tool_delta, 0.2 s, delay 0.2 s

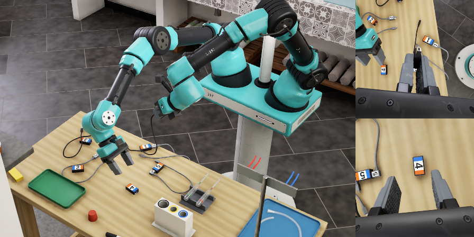R -192 1272 1359, 50 78 -39, -64 3 -77, 51. L -63 1115 1471, -56 74 36, 74 26 62, 9. Camera 1362, 0 61 79, 100 0 0

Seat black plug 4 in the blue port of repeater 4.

R493505524496498502500 L500501501500500499491
